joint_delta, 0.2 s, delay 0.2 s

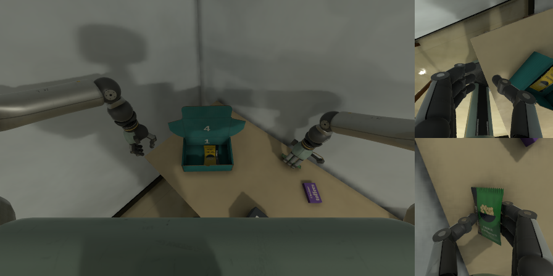R joints 77 57 -119 79 -50 3 -22, 476 -445 20, -3 4 -100, -71 70 5, 26, tips 0 -21 143, 23 22 145, 0 22 146, -23 22 145. L joints 82 52 -101 102 -74 -4 -107, 478 282 150, -6 -5 -100, 41 -91 2, 30, tips 0 25 145, 23 -23 147, 0 -23 146, -23 -23 147. Torso joints 823. Base. Head 0 57. Camera 125 -1 777, 54 0 -84, 0 -100 0

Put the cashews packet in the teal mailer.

R502494501478496514489491t500505500i500496500m500495500r500496500 L500500500500500500500499t500500500i500500500m500500500r500500500 B500500500
